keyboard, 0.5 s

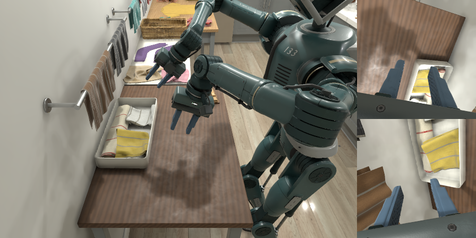R -99 500 898, -66 75 0, 75 66 0, 43. L 0 508 626, -35 94 -1, -94 -35 0, 38. Base. Camera 819, -1 61 80, 100 2 0

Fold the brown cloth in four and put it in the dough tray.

R> a24 r63 w5 z4 L> a63 r71 w12 j7 z9
